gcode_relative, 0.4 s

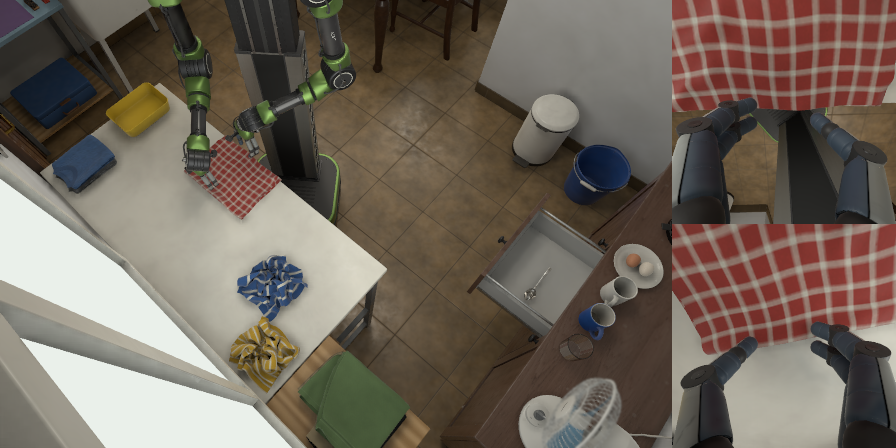R 331 -220 306, -3 2 -100, 67 75 0, 59, tips 0 -38 146, 12 37 147, -12 37 146. L 174 -91 306, 10 -9 -99, -67 -74 0, 59, tips 0 38 146, 12 -37 146, -12 -38 146. Base. Camera 1172 424 1827, -41 -7 -91, -11 99 -3

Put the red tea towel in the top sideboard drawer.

T1 G91 G1 X0.0 Y0.0 Z0.0 A0.0 B0.0 C0.0 S59.2
T2 G91 G1 X0.0 Y0.0 Z0.0 A0.0 B0.0 C0.0 S59.1
M100 (base) 7.3 -8.2 5.1
